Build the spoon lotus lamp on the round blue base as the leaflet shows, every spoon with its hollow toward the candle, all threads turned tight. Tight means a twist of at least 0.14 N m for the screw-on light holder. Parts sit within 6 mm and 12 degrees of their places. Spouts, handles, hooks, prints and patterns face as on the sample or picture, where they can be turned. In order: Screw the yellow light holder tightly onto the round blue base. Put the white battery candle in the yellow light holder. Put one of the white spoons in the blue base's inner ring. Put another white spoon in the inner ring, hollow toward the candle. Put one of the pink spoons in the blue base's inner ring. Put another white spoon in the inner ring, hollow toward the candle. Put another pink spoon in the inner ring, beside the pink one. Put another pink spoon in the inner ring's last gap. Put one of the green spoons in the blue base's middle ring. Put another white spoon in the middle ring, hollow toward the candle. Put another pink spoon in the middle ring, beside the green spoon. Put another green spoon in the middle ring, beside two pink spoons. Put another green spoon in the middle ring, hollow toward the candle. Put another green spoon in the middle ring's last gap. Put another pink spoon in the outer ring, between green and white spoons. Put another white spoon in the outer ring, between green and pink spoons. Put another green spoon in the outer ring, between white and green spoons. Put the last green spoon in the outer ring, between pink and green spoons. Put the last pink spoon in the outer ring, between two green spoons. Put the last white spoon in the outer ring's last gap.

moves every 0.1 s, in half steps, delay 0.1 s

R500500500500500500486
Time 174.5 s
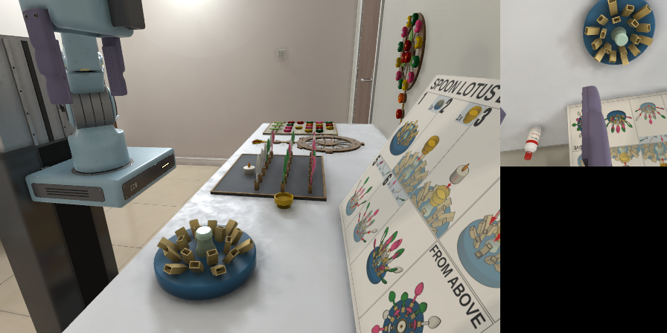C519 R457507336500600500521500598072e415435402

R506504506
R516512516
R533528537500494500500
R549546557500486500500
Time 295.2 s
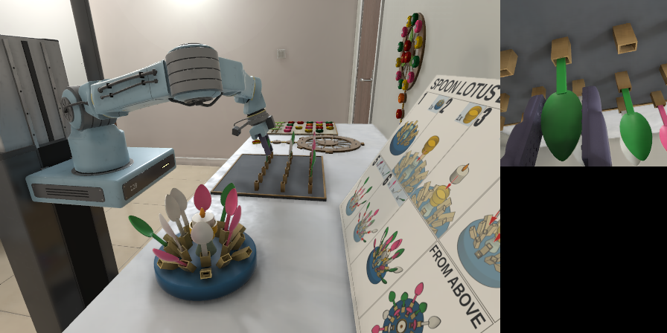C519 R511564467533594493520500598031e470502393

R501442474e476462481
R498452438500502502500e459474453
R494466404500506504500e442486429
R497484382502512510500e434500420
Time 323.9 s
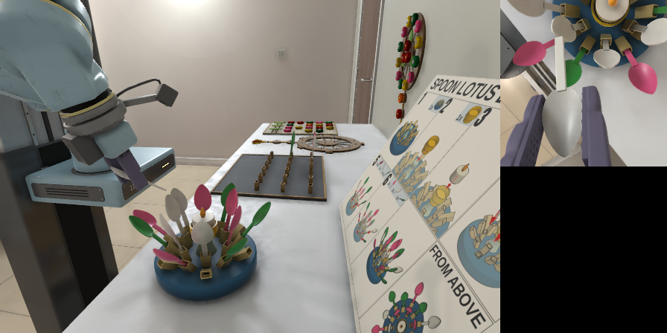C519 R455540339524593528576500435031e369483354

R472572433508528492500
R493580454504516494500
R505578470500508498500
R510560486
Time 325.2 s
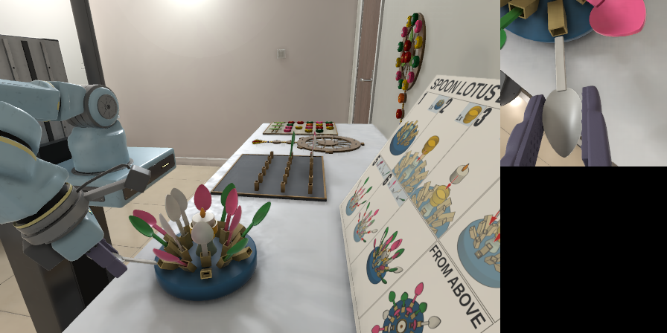C519 R453562326534590527563500422031e364501349

R518516516
R516516516
R512510510
R508504504
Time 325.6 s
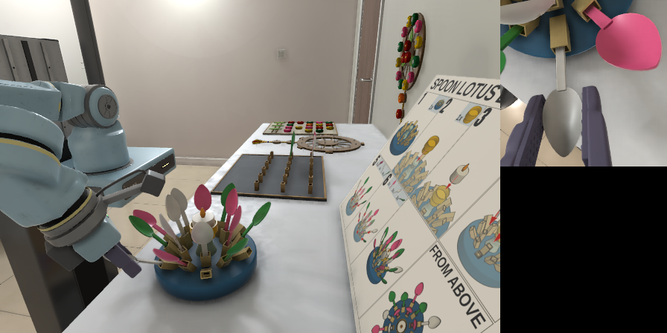C519 R456565329534590527563500422031e366502348

R504502502
hold
R500500500
hold
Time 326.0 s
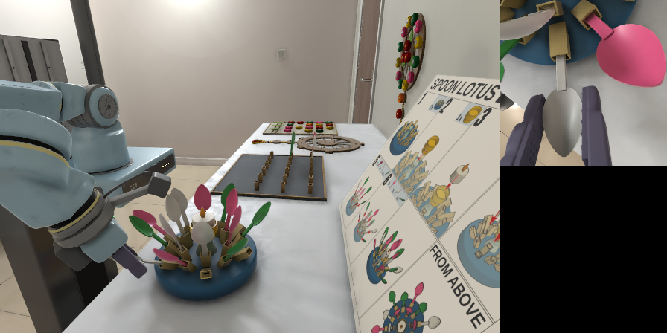C519 R457566329534590527563500422031e367503348

R500500500500500500509
hold
hold
hold
R500498498
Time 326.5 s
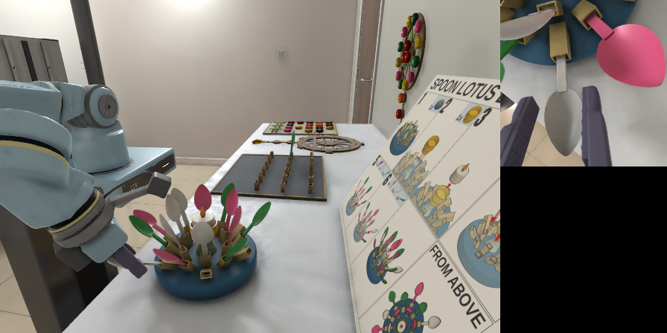C519 R457566329534590527563500422040e367503348

R496486492
R494468490
R488440498e488468510
R486420514500496500500
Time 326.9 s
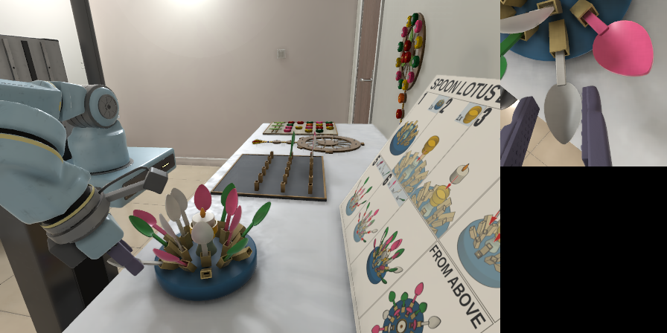C519 R457563328534590527563500422040e367501349

R489424530498492502500
R503440546496488504500
R524458573494478506500
R542474597492468510500
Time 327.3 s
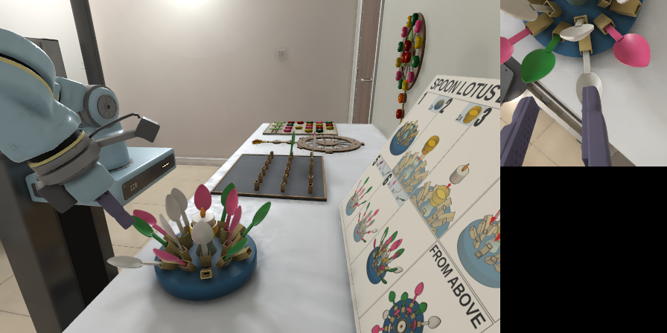C519 R455547334532591527567499426040e364490352

R553488611488456512500e564466504
R553496611484448512500e576474502
R553502611482444512500e586474504
R555504611480444509500e596474508
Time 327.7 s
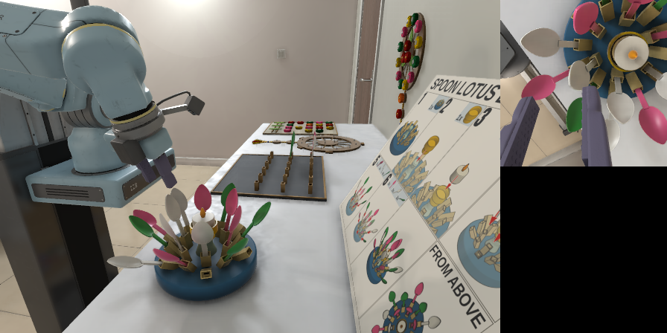C519 R465544356516595526586499449040e377482353

R557508611478442505500e600480513
R557508611478442503500e604482519
R555510607478444501500e605488523
R555510609478444499500e607492529
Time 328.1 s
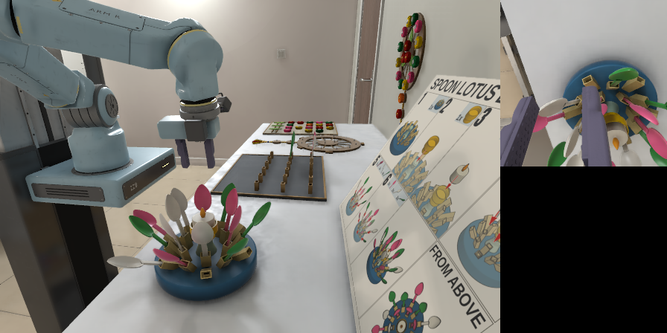C519 R479545384501599512600499496040e404476357

R555512609478444497500e607496535
R555512611476442495500e609498541
R555512611478442491500e607502547
R555512611480442490500e603508551
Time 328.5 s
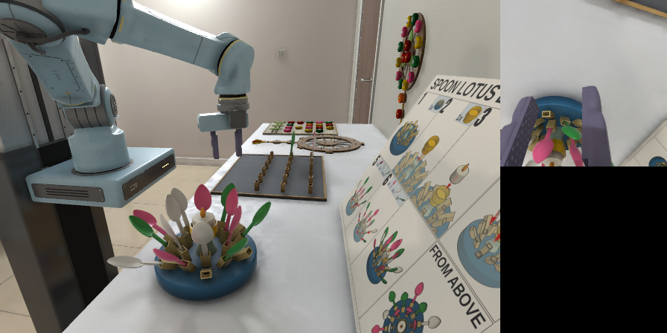C519 R491548407502600495592500538040e428476366

R555510613480440486500e601514557
R555508613482442484500e593518558
R555508615484440482500e589524560
R555510615486440482500e585532560
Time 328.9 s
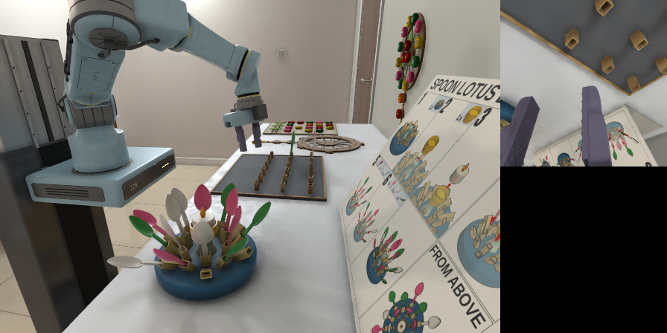C519 R501550429515598485571500571040e444478375

R555508617489442480500e580536564
R557504617491448480500e574540566
R557500617494460484500e570536572
R555500611498472488500e562526578
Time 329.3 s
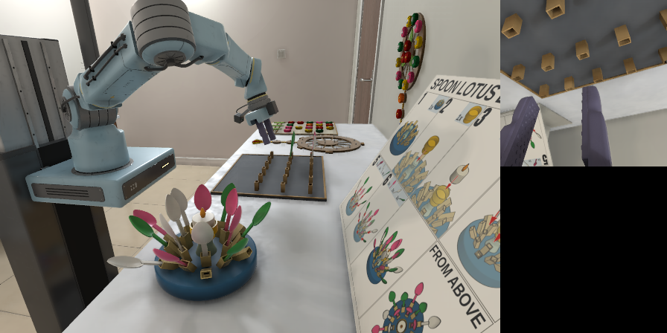C519 R514552454535593487535500594040e461486389

R550502597498484492500e554522577
R542506577e542522567
R531510547
R521514523502500500500
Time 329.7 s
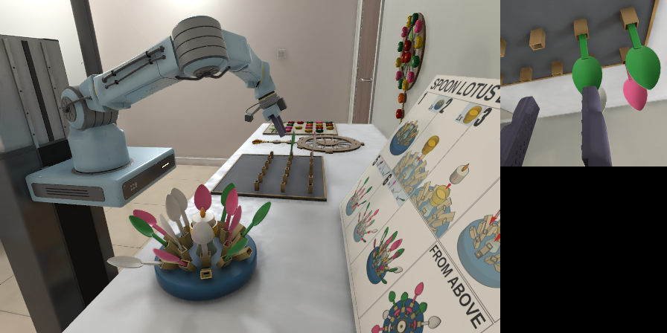C519 R524552476542590491521500598040e473491405

R512510506
hold
hold
hold
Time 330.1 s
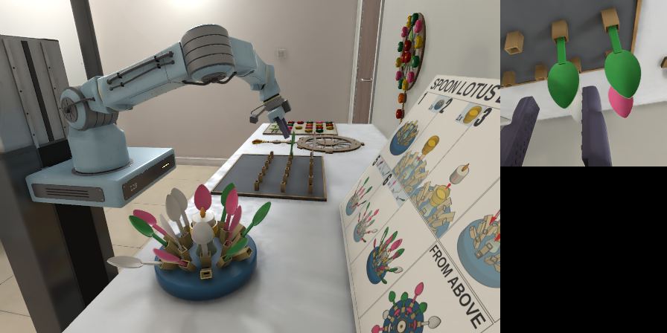C519 R527554479542590491521500598040e476493408

R502506498
R508516496
R516536494500500498500
R522548495e512544498
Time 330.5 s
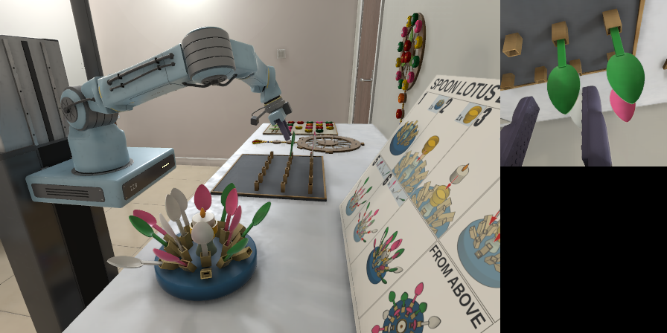C519 R528557478542590491521500598040e476494408

R518540494e510540498
R512526492500498500491
R504510494
R500502494
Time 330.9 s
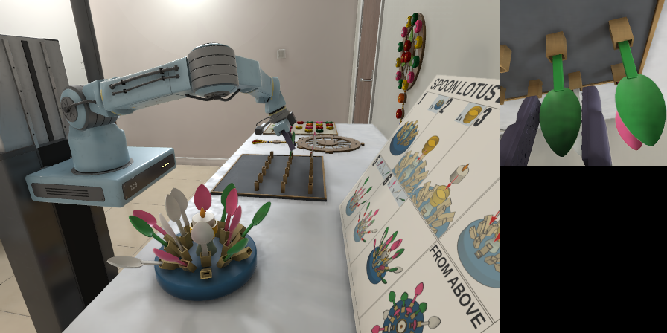C519 R532564477543590492520499598032e478502408

hold
hold
hold
R502484500
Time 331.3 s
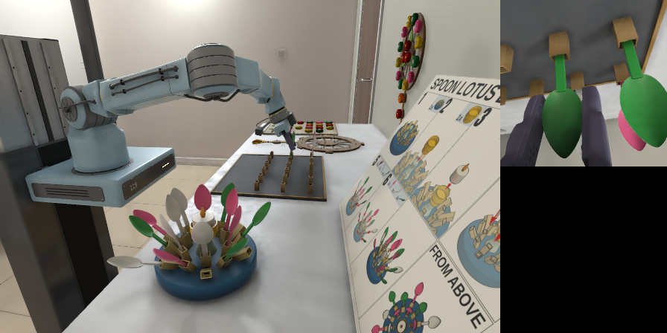C519 R532564476543590492520499598031e477502407

R502466498
R498450492e488466494
R491446480500498502500e481466478
R473454449500492506500e467474447
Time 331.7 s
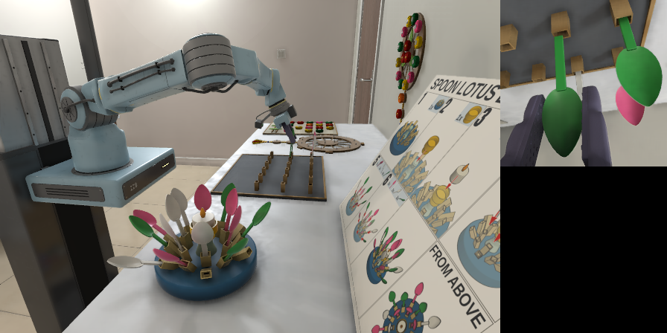C519 R531556475543590492520499598031e476498407

R458470423500482510500e450488413
R448488409502462518500e441516394
R446498409501444526500e439538396
R444506409497432532500e442542411
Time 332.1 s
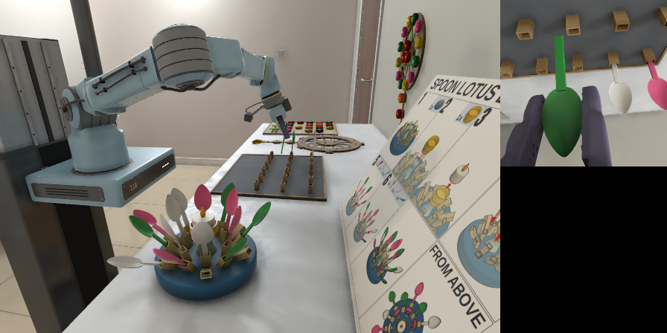C519 R522551459534594500499500600031e466495390

R442508411491426534500e450536431
R440510412485424532500e455522447
R436514410483424532500e459512457
R432516412477424529500e463504465
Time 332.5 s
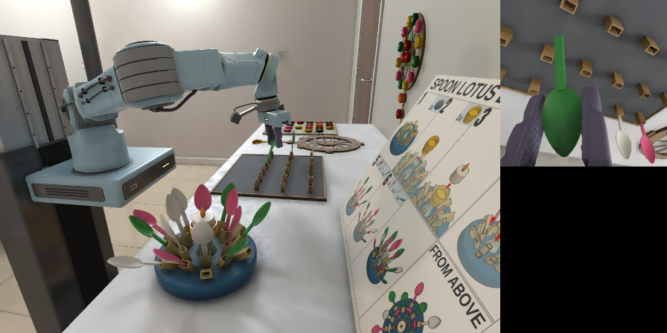C519 R509552439509599505448501585031e455503374

R428516412473424525500e461498467
R422518410469424521500e455496465
R418518406468424517500e447496463
R418518406466426513500e437504456
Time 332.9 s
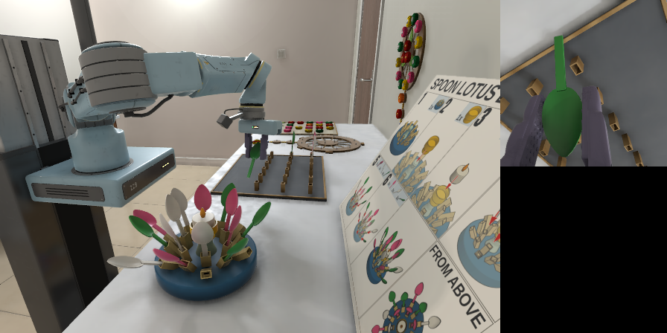C519 R493556420494599485410501544031e445503366

R418516404466430509500e423512450
R420516402470438503500e405526444
R424514402476450499500e389540443
R438510408484468500500e389552449
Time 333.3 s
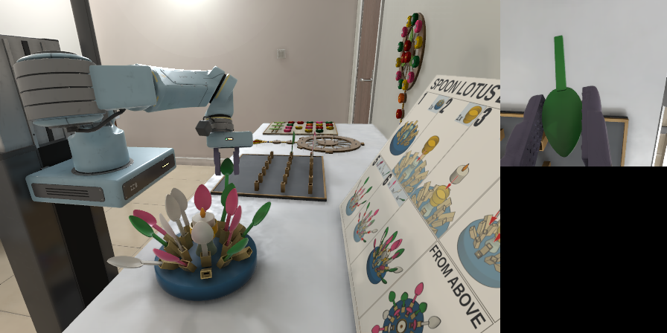C519 R474560396504591460400501491031e422509352

R456508423492484500500e407572464
R473508443496494500500e437572478
R487510462498498500500e462552489
R498506482e486526498
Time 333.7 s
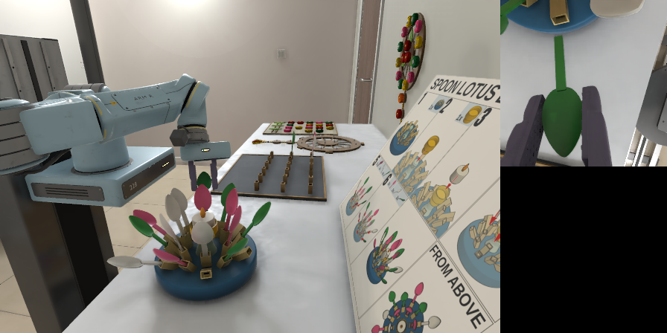C519 R467561384507590457401500484031e408521347

hold
R500498500
hold
hold
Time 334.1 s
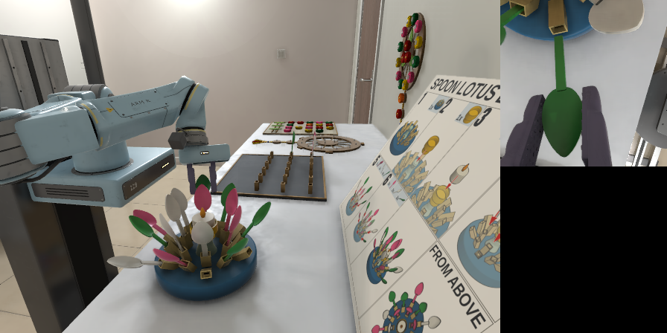C519 R467562383507590457401500484031e406524347

R500502498
R502504494
R502508486e490526498
R503514480e488540500
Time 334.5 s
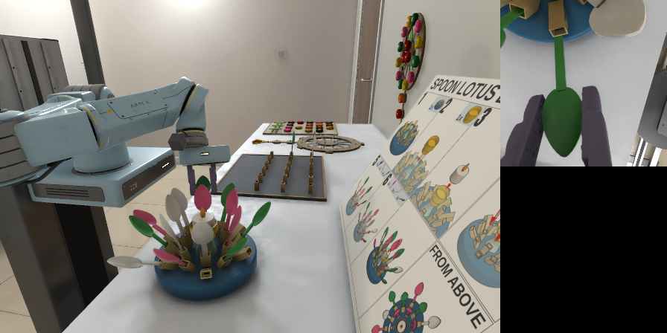C519 R467563381507590457401500484031e405526347

R503516476e490548504
R505516478e488544502
R504510484e492530502
R502506490
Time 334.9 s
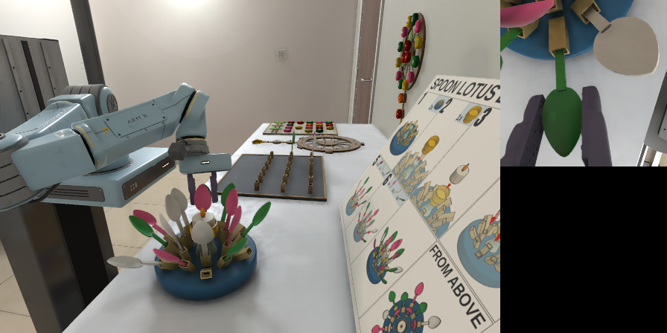C519 R468566377507590457401500484031e403534347

hold
hold
hold
R500500500500500500509
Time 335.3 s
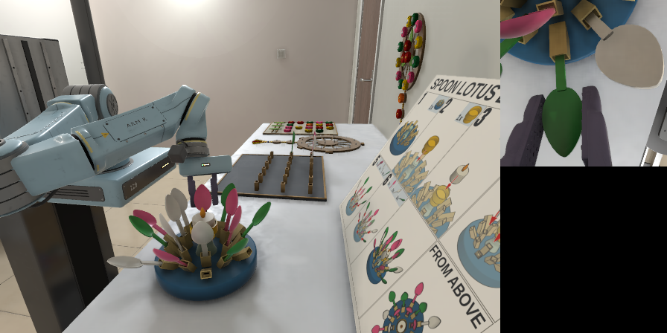C519 R468566376507590457401500484031e403536347

hold
hold
hold
R498492504
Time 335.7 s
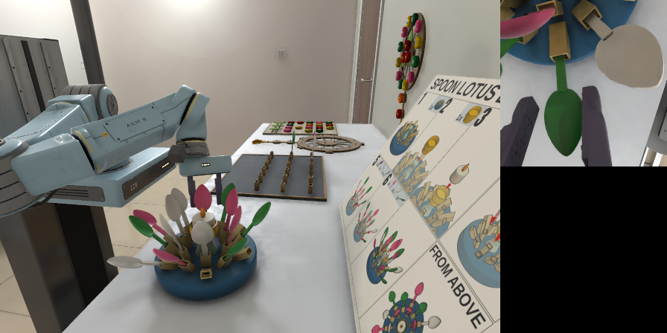C519 R468566376507590457401500484040e403536347

R492480512
R495470536502502500500
R504468570504506500500
R518466598512518502500
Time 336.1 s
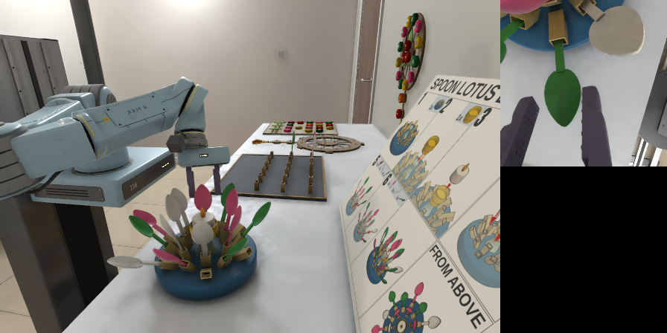C519 R467562382507590457401500485040e404529347

R527462617524534503500e603414535
R535452621534550499500e597432542
R545436623542562495500e583444542
R551430619544566491500e567458538
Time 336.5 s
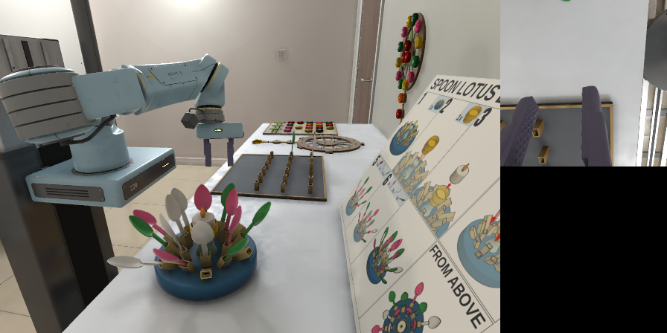C519 R475550410497598479402501520040e428508355

R557436615544566485500e559478535
R563446614543568479500e555494533
R567456612541568475500e555508533
R571468610537568469500e557516535
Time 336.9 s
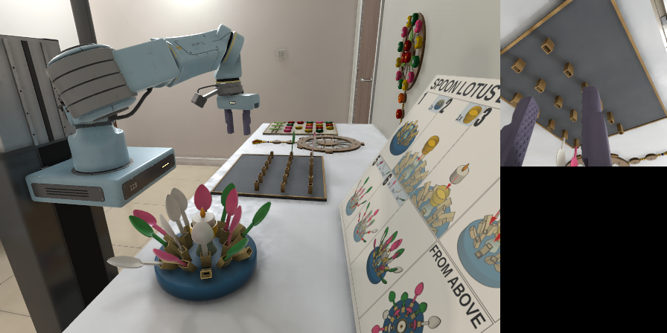C519 R486539432505600506420501560040e438504361

R571482606531566465500e559512541
R573492604527568461500e563504550
R575502604523568457500e564478562
R572512596517564456500e560436578
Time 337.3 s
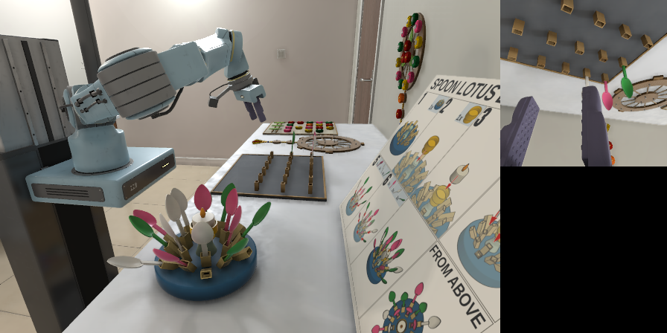C519 R502536454537592516458501591040e451506370

R562520584511556460500e552406591
R556526573507552464500e553406609
R556532575503548466500e565440626
R560538584501544468500e574478646
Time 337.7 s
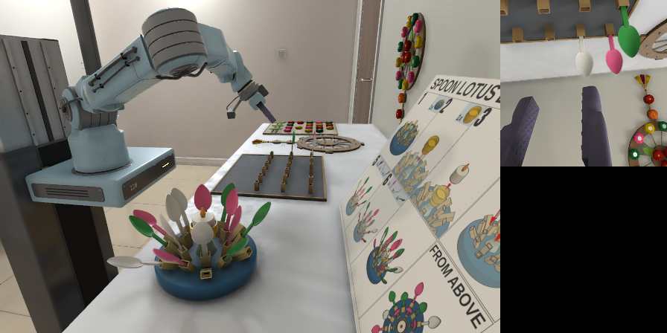C519 R516541474567575498503501600040e467487397

R558546583499536474500e570510644
R554552577498522484500e557534617
R545556557498510492500e542550581
R533558533e529554547
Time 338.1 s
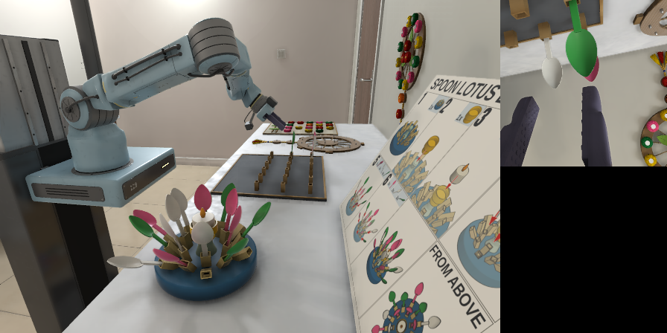C519 R526550489574566485520499598040e478489418

R520544510e516542516
R508522500
hold
hold
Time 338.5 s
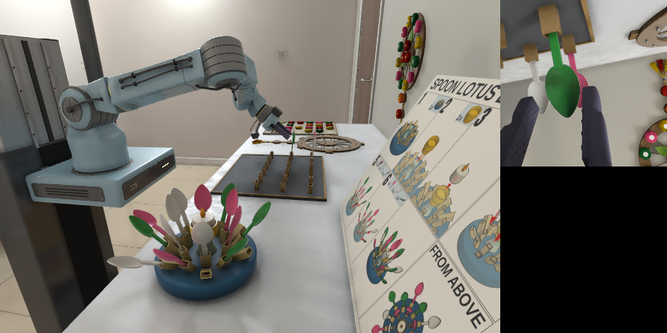C519 R530558492574565484521500598040e482497424

hold
R506504498
R512508498
R520518495
R526524493
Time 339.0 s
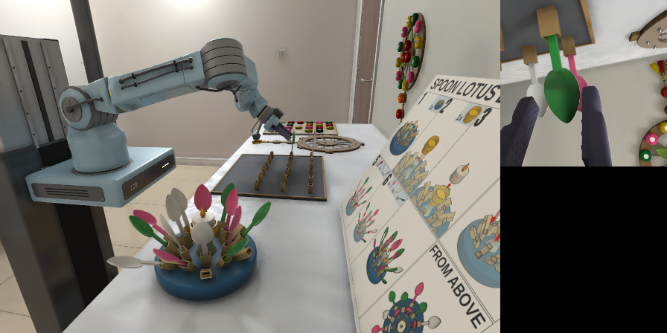C519 R532559492574565484521500598040e482498424

R524520493
R514512494500500500491
R504504494e500512492
hold
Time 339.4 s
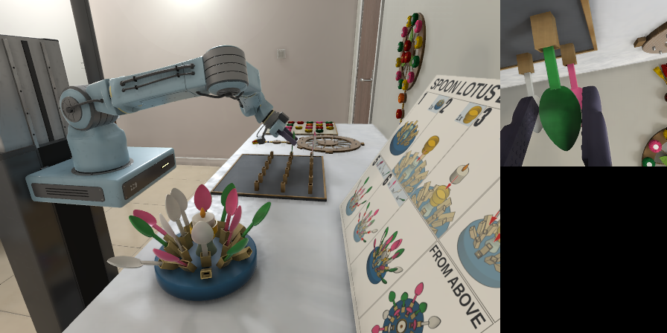C519 R536563490574565484521500598037e483502423

R500500498
hold
hold
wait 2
R502484500
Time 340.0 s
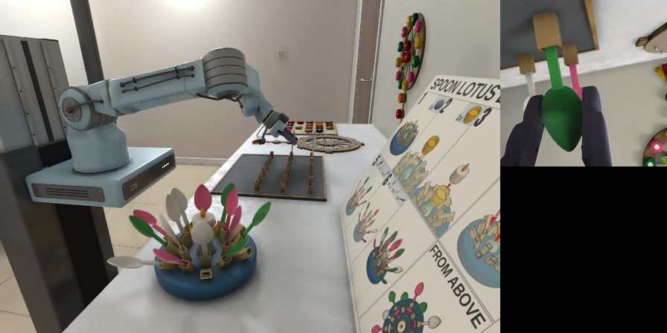C519 R536563490574565484521500598031e483503422

R502468498
R500454490e490468490
R497450478e485464476
R489446448e473458447
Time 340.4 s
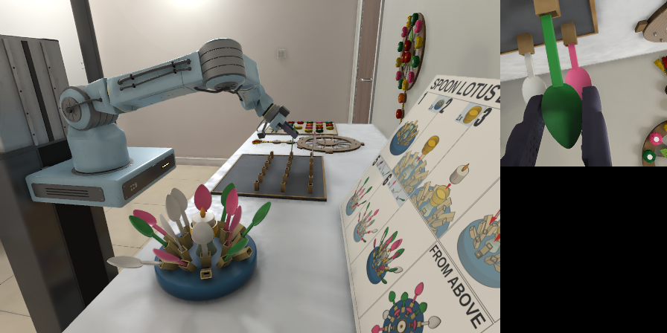C519 R536556488574565484521500598031e481499421

R478446415e460458421
R471452393500502500500e446456405
R469458385500506500500e438458402
R467464381500514500500e434460410
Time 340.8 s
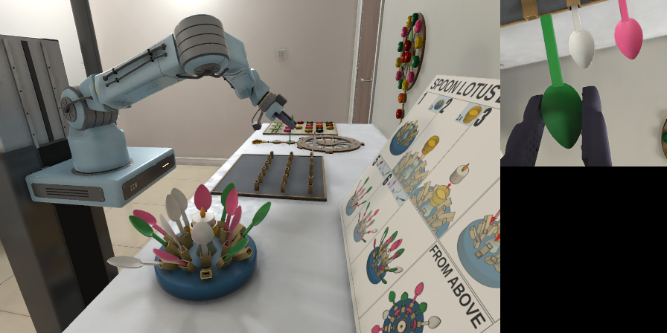C519 R531545470574565483522500597031e473489406

R467470377500520500500e432462420
R469476375500526502500e430462430
R469478371502530504500e428464436
R471482373504532508500e427470442
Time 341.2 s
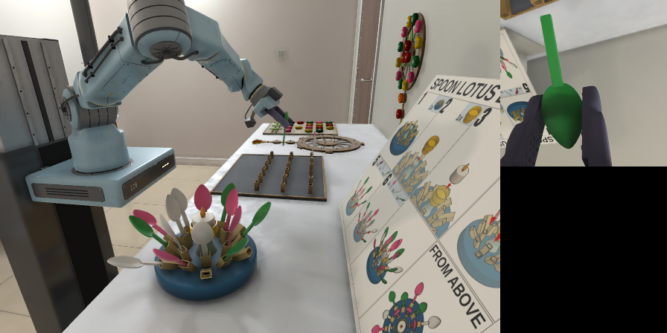C519 R524538443570566472538500593031e458481388

R473486371506532514500e427476444
R475490369510532518500e427484446
R477492371513532522500e429492448
R475494373517530522500e433500452
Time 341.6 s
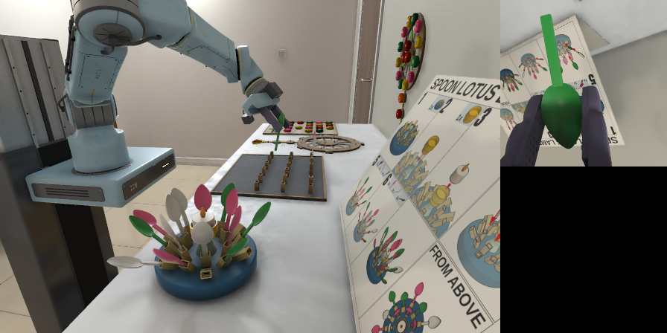C519 R518535415554574461558500581031e442476375

R475496373519530520500e435504456
R473498373519530520500e441508461
R473500375520530518500e447512465
R471500375520530516500e451514469
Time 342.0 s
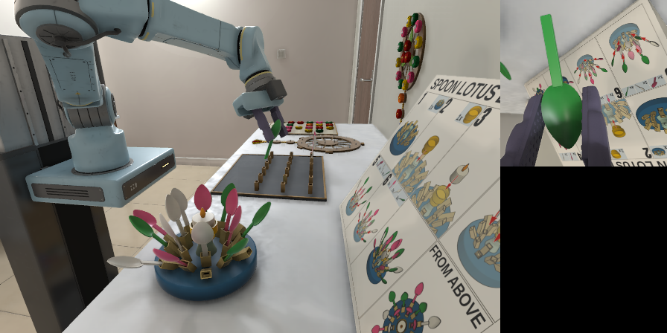C519 R512535388533587463575500566031e428477366

R469502375522530517500e457518473
R467504379522528515500e463520475
R465506379522528513500e469522477
R463510377522528513500e477526479
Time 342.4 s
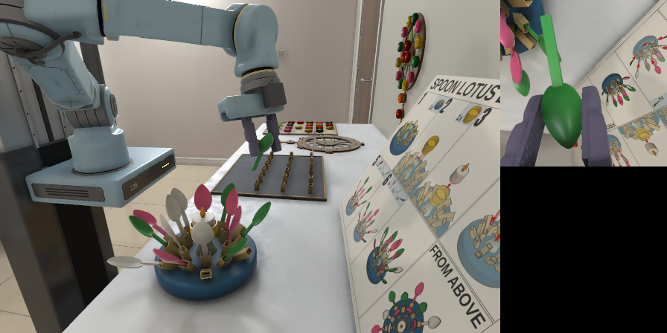C519 R505535361516595473587500548031e418481359

R463512379524528513500e484530482
R461514383524528509500e490536482
R461520387524526507500
R461528389522522507500
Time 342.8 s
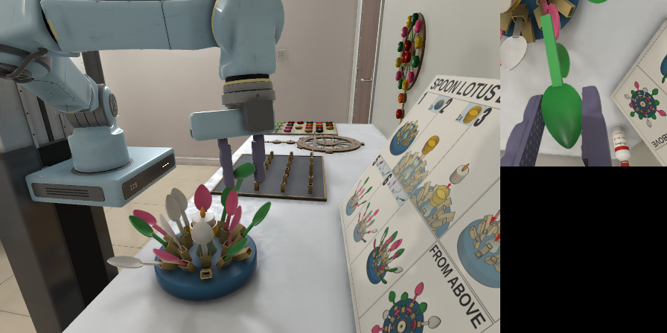C519 R497538335504599489596499529031e414487355

R461536397520518506500
R466550421514514504500
R475562449508510502500
R483572476504504500500
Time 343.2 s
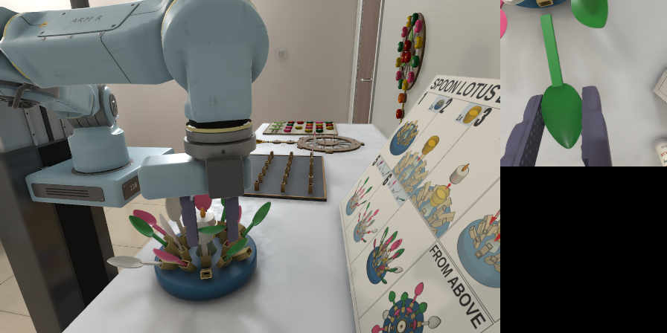C519 R489549315500600503599500516031e417499352

R484576492502502500500e484550484
R490558502
R494534508
R498514508500500500500
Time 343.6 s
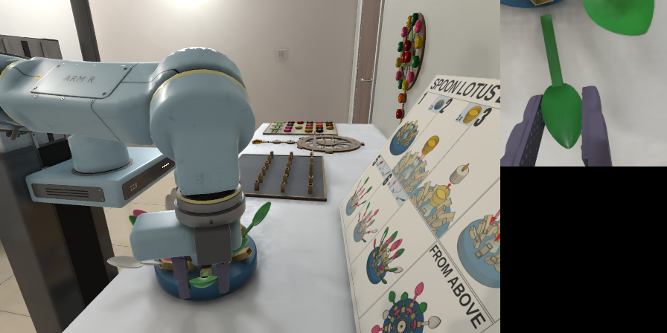C519 R486560314500600504599500515031e414506350

hold
hold
hold
R498500502
R496502504
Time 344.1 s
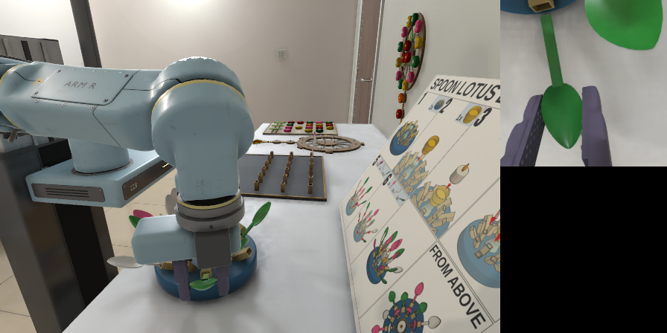C519 R486562315499600504599500516031e413507350

R496508512
R496514518
R495516522
R496514520
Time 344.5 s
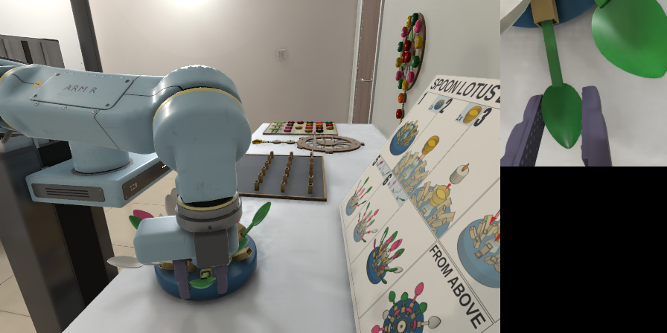C519 R485564318500600504599500515031e411507349

R498510516
R498506508
R500502502
hold
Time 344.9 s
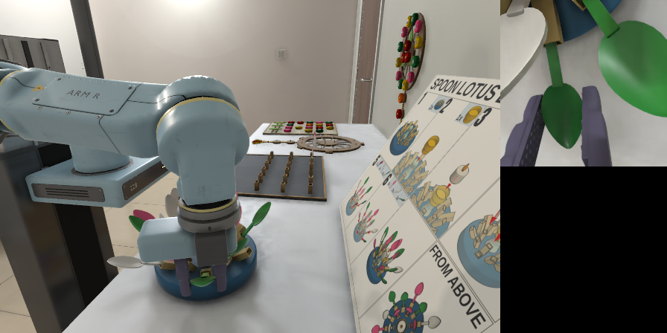C519 R485566321499600504599500515031e409507348

hold
R500500500500500500509
hold
hold
hold
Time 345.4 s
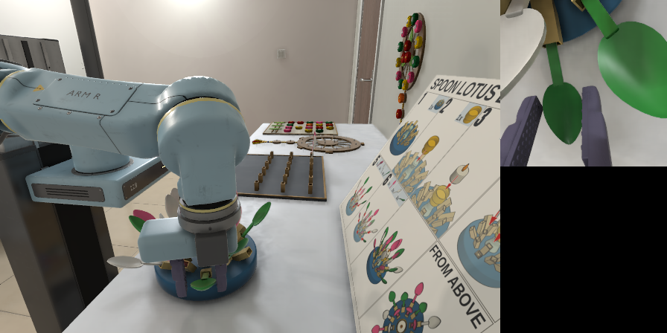C519 R485566321499600504599500515040e409507348

hold
R504490500
R510474498
R530454501
